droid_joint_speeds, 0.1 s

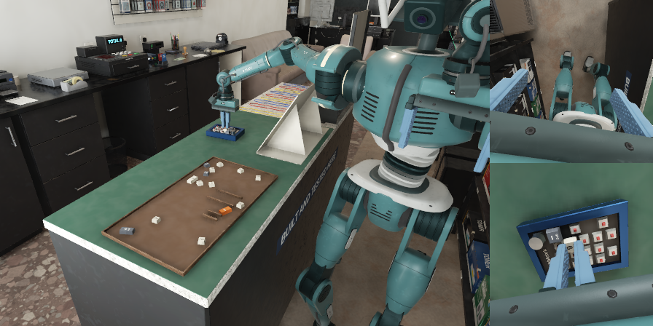R joints 81 126 -112 70 -74 64 -82, 2 -739 906, 0 0 -100, 36 -93 0, 9. L joints 127 45 -92 120 125 -97 77, 320 148 1202, 0 0 -100, 0 -100 0, 110. Torso joints 444. Base. Camera 911 250 1440, -64 -61 -48, -70 72 2

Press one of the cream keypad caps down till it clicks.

[0.00, 0.00, 0.00, 0.00, 0.00, 0.00, 0.00, 0.94, 0.00, 0.00, 0.00, 0.00, 0.00, 0.00, 0.00, 0.00, 0.000, 0.000, 0.000, 0.00]
